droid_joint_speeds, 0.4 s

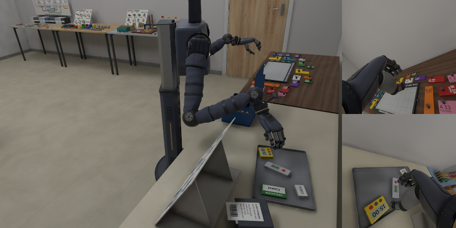R joints -10 28 23 121 2 -90 48, 398 -502 851, 6 -4 -100, 52 -85 6, 60, tips 15 9 124, 21 84 126, 4 84 126, -13 85 122, -27 87 109. L joints -17 32 31 134 41 -50 4, 469 390 1008, 62 0 -79, -79 0 -62, 30, tips 15 -24 124, 21 -69 125, 4 -69 125, -12 -70 122, -27 -72 109. Torso joints 699. Base. Camera 82 -1494 1543, -12 87 -48, 99 10 -6

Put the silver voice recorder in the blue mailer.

[0.70, -0.15, -0.12, -0.69, -0.76, -0.69, 0.84, 0.37, 0.000, 0.000, 0.000, 0.000, 0.000, 0.000, 0.000, 0.000, 0.000, 0.000, 0.000, 0.000, 0.000, 0.000, 0.000, 0.00, 0.00, 0.00, 0.00, 0.00, 0.00, 0.00, 0.69, 0.000, 0.000, 0.000, 0.000, 0.000, 0.000, 0.000, 0.000, 0.000, 0.000, 0.000, 0.000, 0.000, 0.000, 0.000, 0.000, 0.000, 0.000, 0.000]
